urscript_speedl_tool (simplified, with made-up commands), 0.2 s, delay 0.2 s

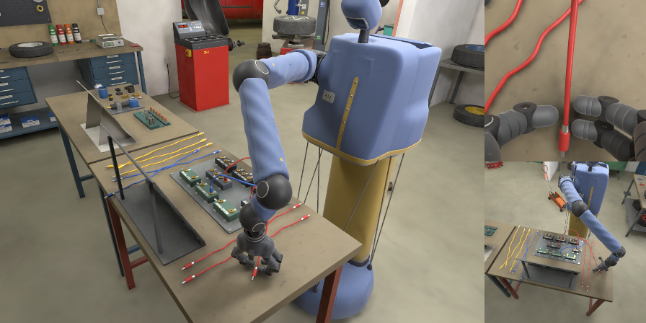R 55 821 736, 8 97 25, 95 0 -30, 15, tips 0 -19 158, 15 19 160, -15 18 160. Base. Camera 830, 1 51 86, 100 -1 0

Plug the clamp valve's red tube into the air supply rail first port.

speedl(in_tool([0.000, 0.000, 0.000, 0.00, 0.00, 0.00]), a=5)
rq_move(252)
set_thumb([0.000, 0.015, 0.000])
set_index([0.000, -0.019, 0.000])
set_middle([0.000, -0.019, 0.000])
set_base([0.000, 0.000, 0.00])
